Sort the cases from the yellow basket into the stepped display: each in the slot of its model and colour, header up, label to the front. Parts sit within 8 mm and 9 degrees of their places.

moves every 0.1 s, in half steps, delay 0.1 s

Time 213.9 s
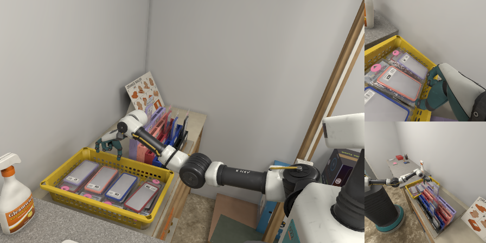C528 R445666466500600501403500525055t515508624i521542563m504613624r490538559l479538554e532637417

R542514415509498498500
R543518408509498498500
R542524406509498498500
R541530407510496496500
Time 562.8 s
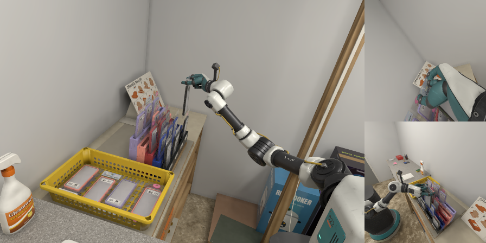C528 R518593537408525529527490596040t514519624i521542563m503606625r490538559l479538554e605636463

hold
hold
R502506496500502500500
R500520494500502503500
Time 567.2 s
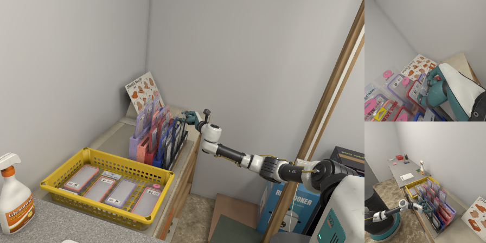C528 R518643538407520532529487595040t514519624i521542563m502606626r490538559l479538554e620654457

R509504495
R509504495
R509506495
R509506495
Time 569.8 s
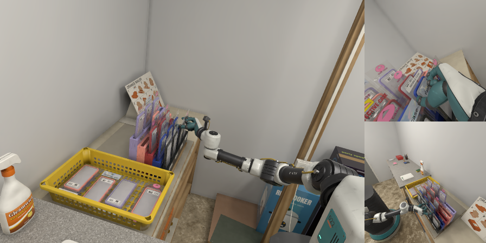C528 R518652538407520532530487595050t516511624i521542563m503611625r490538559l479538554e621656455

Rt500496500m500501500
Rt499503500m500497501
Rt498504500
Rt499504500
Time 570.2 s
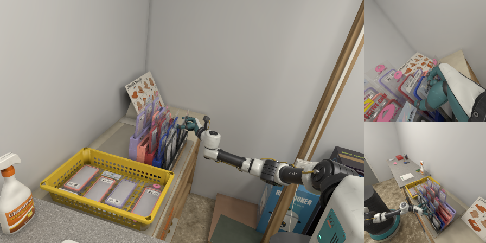C528 R518652538407520532530487595057t516506624i521542563m503613625r490538559l479538554e621656455

hold
hold
R507474496t500501500
R516450494
R528424489
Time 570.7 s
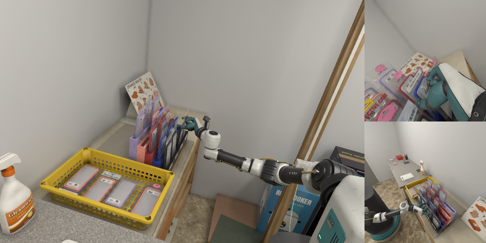C528 R519651538407520532530487595054t515508624i521542563m503612625r490538559l479538554e621656456

R534414481501498499500
R511410458506492489500
R481416439513486478500
R453430427516480473500t500499500m501501500
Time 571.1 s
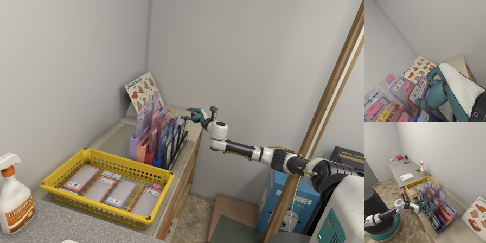C528 R523635534407522530527485595053t515509624i521542563m503612625r490538559l479538554e632643464

R440444427517478471500
R433458428519478473500
R432462430520478471500
R432466430520476471500
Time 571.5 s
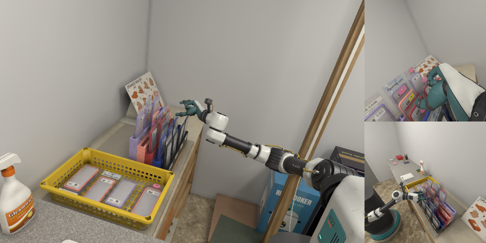C528 R513624519409537520509470595054t515508624i521542563m504613625r490538559l479538554e624646462

R432466430520476471500
R433466431520476471500
R434466433520476471500
R437468436519474473500
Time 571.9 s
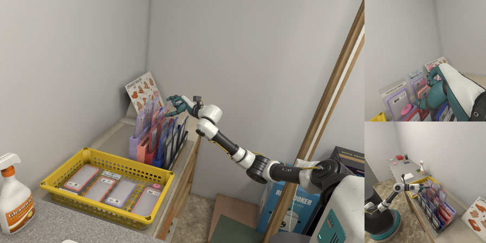C528 R498619505415552511487459590054t515508624i521542563m504613625r490538559l479538554e602653453

R439470434517474471500
R444472437517474471500
R446472436517474471500
R452474438517474474500
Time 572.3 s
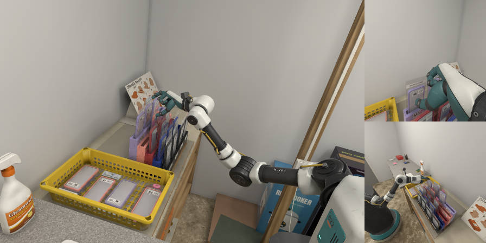C528 R486614492426567504462454580054t515508624i521542563m504613625r490538559l479538554e582649443

R457478440516474473500
R461488441516474473500
R463502444513474472500
R469532450512476471500
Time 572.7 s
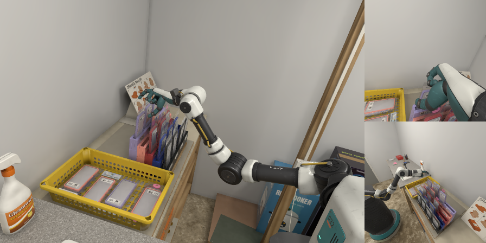C528 R477611480440580500440455566054t515508624i521542563m504613625r490538559l479538554e568641435

R471558459512478468500
R475586466509480468500
R476600470506482468500
R479610476506484468500
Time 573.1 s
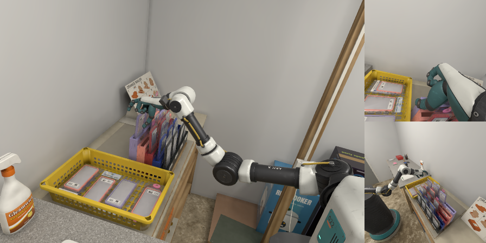C528 R471622472459591498422466552054t515508624i521542563m504613625r490538559l479538554e562638428

R480610480506486471500
R481608485504488472500
R479610489504488472500
R481604493504488475500
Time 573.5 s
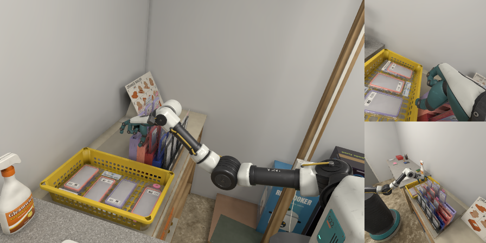C528 R467646468480598498411483542054t515508624i521542563m504613625r490538559l479538554e560638423

R485594498504490478500
R490572498504494483500
R495554497504494486500
R500528497
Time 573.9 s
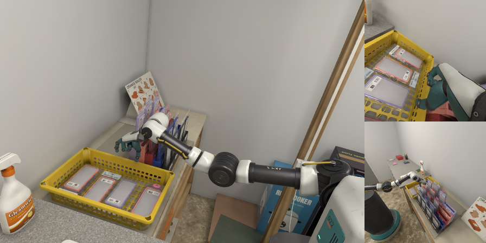C528 R464666468496600499407497535054t515508624i521542563m504613625r490538559l479538554e556632420

hold
R504498496
hold
hold
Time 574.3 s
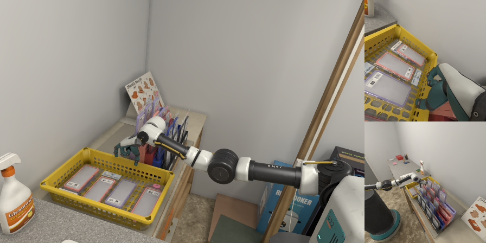C528 R463670468500600500406500534054t515508624i521542563m504613625r490538559l479538554e555629420

hold
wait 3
B502499501
B508497502
R503496497 B517493504
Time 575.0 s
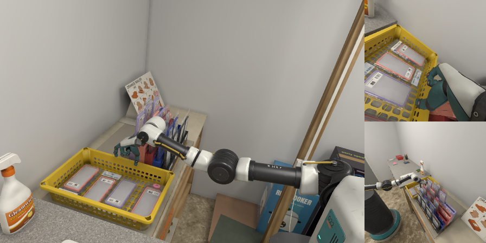C528 R463670468499600500406499534054t515508624i521542563m504613625r490538559l479538554e555629420

B526490507
B533487509
B539485510
B542483511
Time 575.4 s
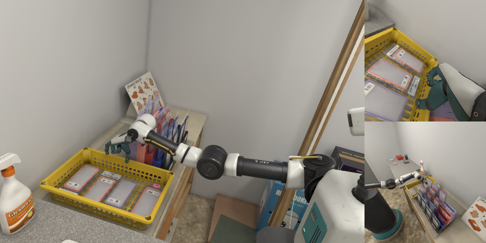C528 R450670471499600500405499532054t515508624i521542563m504613625r490538559l479538554e545629424

B543483512
B542484512
B539485510
B533487509
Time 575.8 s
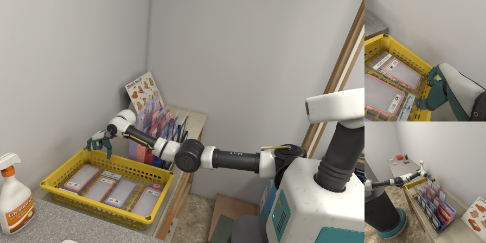C528 R429670475500600500404500529054t515508624i521542563m504613625r490538559l479538554e526629431

B526490507
B518493505
B508497502
hold
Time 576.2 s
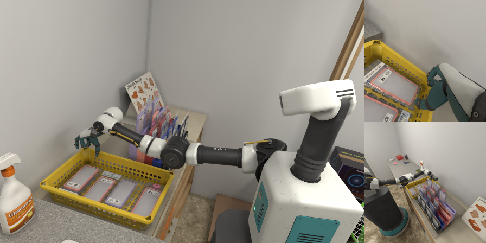C528 R418670477500600500404500527054t515508624i521542563m504613625r490538559l479538554e514630435

hold
hold
hold
hold
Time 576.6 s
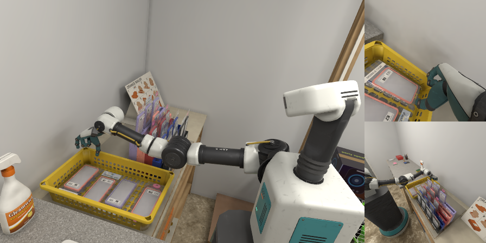C528 R419669476499600500404499527054t515508624i521542563m504613625r490538559l479538554e513630435

hold
hold
hold
R503496476
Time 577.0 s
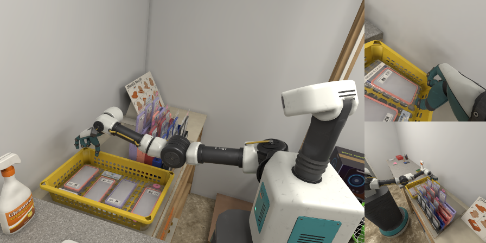C528 R418670476500600500404500527054t515508624i521542563m504613625r490538559l479538554e513629435

R501500453503496500500
R500504428504494499500
R499506415504492499500
R494512398507488499500
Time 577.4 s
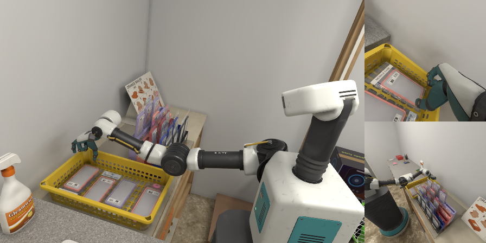C528 R418671467500600502403499524054t515508624i521542563m504613625r490538559l479538554e514635431

R496522399509486498500
R497544419507488499500
R500564452504492499500
R501570480
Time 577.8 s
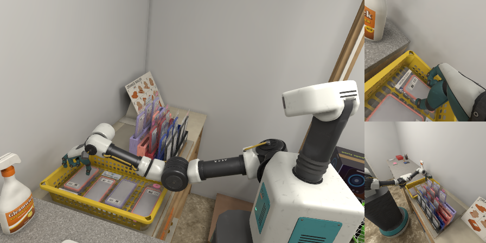C528 R416678449500600506401499516054t515508624i521542563m504613625r490538559l479538554e515643421

R500560494
R499542499501500501500
R499530499
R499520499
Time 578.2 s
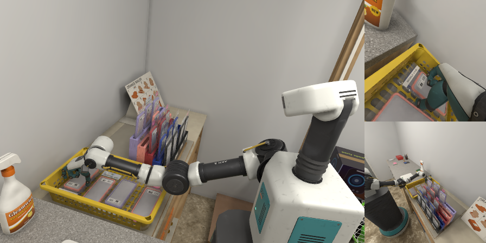C528 R416690448500600507401499515054t515508624i521542563m504613625r490538559l479538554e516646419

R499514499
R504506499
R513498496
R519496494
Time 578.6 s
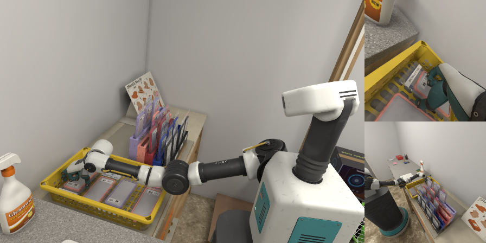C528 R416693448500600507401499515054t515508624i521542563m504613625r490538559l479538554e516645419

R519496494
R512494495
R504492496
R500486497
